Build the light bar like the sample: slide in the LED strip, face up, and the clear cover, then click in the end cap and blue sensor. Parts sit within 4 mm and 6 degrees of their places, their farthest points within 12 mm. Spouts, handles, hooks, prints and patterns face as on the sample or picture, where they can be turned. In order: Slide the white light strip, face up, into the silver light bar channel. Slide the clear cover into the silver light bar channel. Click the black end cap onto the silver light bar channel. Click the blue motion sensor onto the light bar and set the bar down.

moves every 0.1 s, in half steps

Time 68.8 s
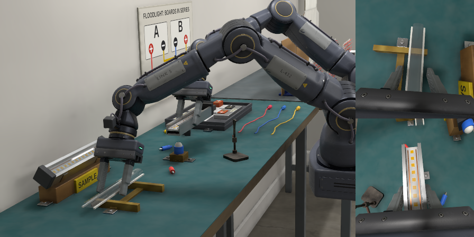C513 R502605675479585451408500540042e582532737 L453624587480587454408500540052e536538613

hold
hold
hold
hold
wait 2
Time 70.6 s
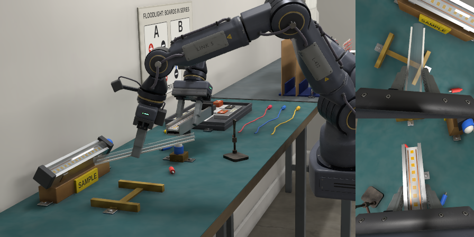C513 R502605675479585451408500540042e582532737 L469603598470596501506500600033e561521591

L523496539499592496500
L517496542503594504500
L513496542510592509500
L514494546514594510500
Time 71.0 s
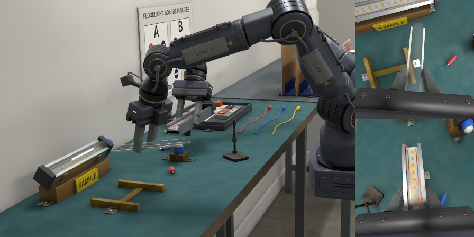C513 R502605675479585451408500540042e582532737 L473603608480595523574500567033e561525586

L514494546518590511500
L516494546522590509500
L519492543521590505500e452564478
L519494541516588501500
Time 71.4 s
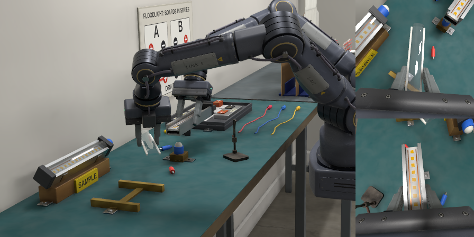C513 R502605675479585451408500540042e582532737 L476601618498589546600499504033e554535580

L518496534510576500500
L517496530506564499500
L516496524502536500500
L514498522
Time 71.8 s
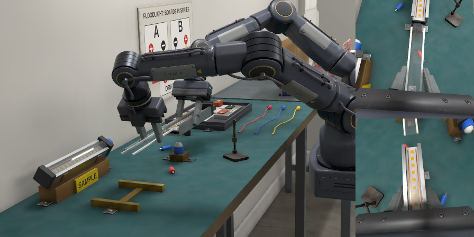C513 R502605675479585451408500540042e582532737 L479601624520586546592500460033e545543583

L511496516
L508496511
hold
hold
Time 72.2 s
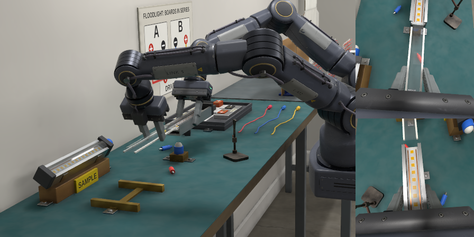C513 R502605675479585451408500540042e582532737 L480601627520586546592500460033e545542583

L502498502
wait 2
L505498505
L506500511500502498500
L506500513
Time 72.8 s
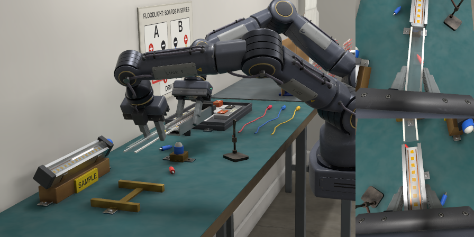C513 R502605675479585451408500540042e582532737 L481601628521586546591499459033e545542584

L508500513
L510498513
L510496514
L511496518
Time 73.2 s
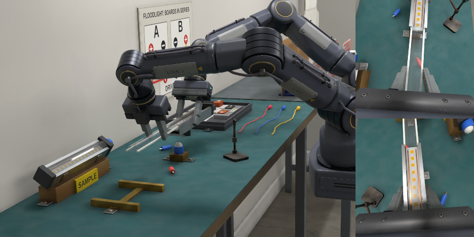C513 R502605675479585451408500540042e582532737 L482601631521586546591499460033e545542584

L512496522
L509498515
L505498507
hold
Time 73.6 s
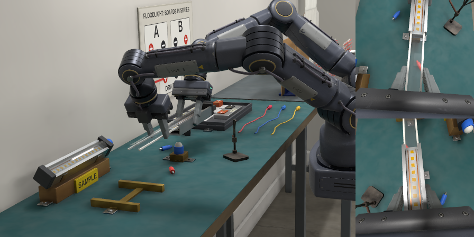C513 R502605676479585451408500540042e582532737 L483601633521586546591499459033e546541585

hold
L514498522
L521498543
L528496558
